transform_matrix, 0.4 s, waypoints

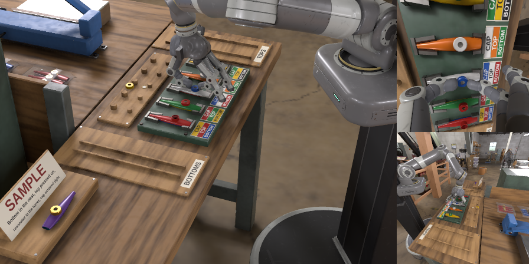R 448 -225 24, -13 10 -99, -77 62 16, 18, tips 0 -22 158, 30 95 176, 0 18 160, -30 95 176. Base. Camera 790 1213 976, -19 -78 -60, -97 23 1
matrix: -0.623 -0.772 -0.128 0.448 -0.782 0.615 0.096 -0.225 0.005 0.160 -0.987 0.024; gripper: 0.018; thumb: 0.000 -0.022 0.158; index: 0.030 0.095 0.176; middle: 0.000 0.018 0.160; ring: -0.030 0.095 0.176
base: 0.000 0.000 0.000

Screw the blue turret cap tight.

matrix: -0.972 -0.231 -0.036 0.448 -0.233 0.959 0.160 -0.224 -0.003 0.164 -0.986 0.022; gripper: 0.003; thumb: 0.000 -0.015 0.153; index: 0.030 0.096 0.176; middle: 0.000 0.004 0.153
